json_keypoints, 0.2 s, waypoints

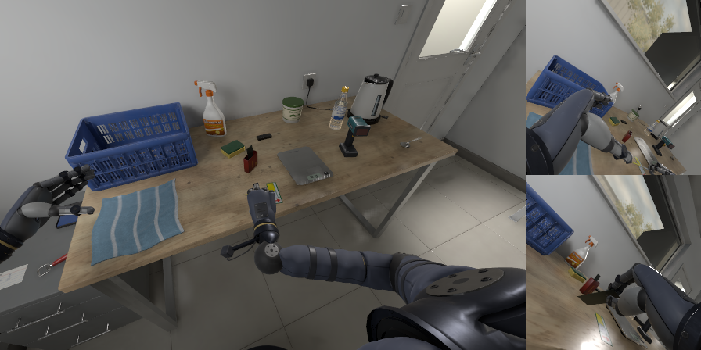R 530 -174 91, 76 -29 -59, 60 -6 80, 0, tips 15 42 123, 23 54 126, 6 54 125, -10 40 59, -21 40 53. L 563 216 251, 12 -99 -10, -97 -9 -21, 96, tips 15 12 123, 21 -106 124, 4 -106 125, -13 -107 122, -28 -104 102. Camera 126 -31 590, 67 -28 -69, -38 -92 0
{"right": {"points": [439.2, -140.2, 161.0, 524.2, -173.8, 82.6, 536.2, -175.0, 98.6], "thumb": [15.0, 42.3, 123.4], "index": [23.0, 53.8, 125.6], "middle": [6.3, 53.8, 124.8], "ring": [-9.9, 40.5, 59.1], "little": [-21.3, 39.7, 53.1]}, "left": {"points": [549.1, 334.1, 263.6, 506.8, 210.0, 239.4, 619.8, 221.0, 263.2], "thumb": [15.0, 11.9, 123.1], "index": [21.1, -105.6, 124.2], "middle": [4.0, -106.2, 125.3], "ring": [-12.6, -106.9, 121.5], "little": [-28.1, -104.4, 102.2]}}

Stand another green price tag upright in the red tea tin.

{"right": {"points": [475.5, -154.3, 201.9, 555.6, -184.4, 117.2, 569.0, -183.5, 131.9], "thumb": [15.9, 50.7, 119.9], "index": [21.9, 48.3, 123.6], "middle": [5.4, 48.6, 122.6], "ring": [-9.9, 41.4, 57.5], "little": [-20.8, 39.7, 52.1]}, "left": {"points": [549.2, 334.1, 263.5, 506.8, 210.1, 239.2, 619.8, 221.1, 263.0]}}
